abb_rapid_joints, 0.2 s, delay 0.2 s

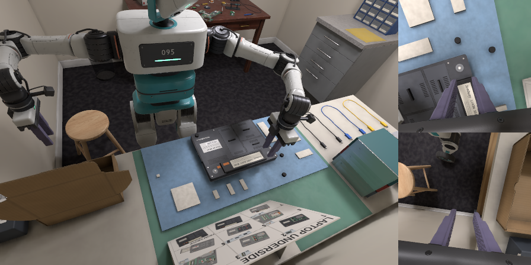R joints 103 109 -94 124 -89 99 -80, 260 -481 977, 0 0 -100, 100 9 0, 40. L joints 77 58 -72 91 -97 97 119, 492 354 951, 0 0 -100, 100 -5 0, 35. Torso joints 385. Base. Camera 850 -126 1631, -58 25 -77, 28 95 9
T_ROB_R: MoveAbsJ [103.0,109.2,-94.3,124.5,-89.1,99.0,-79.9], vmax, fine, tool0;
T_ROB_R: g_MoveTo 39.8;
T_ROB_L: MoveAbsJ [77.1,58.0,-71.9,91.1,-96.6,96.9,118.8], vmax, fine, tool0;
T_ROB_L: g_MoveTo 34.5;
Set_torso [384.5];
Set_base [0.0,0.0,0.0];

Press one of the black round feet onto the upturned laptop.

T_ROB_L: MoveAbsJ [75.5,64.0,-71.4,84.0,-97.1,94.8,99.9], vmax, fine, tool0;
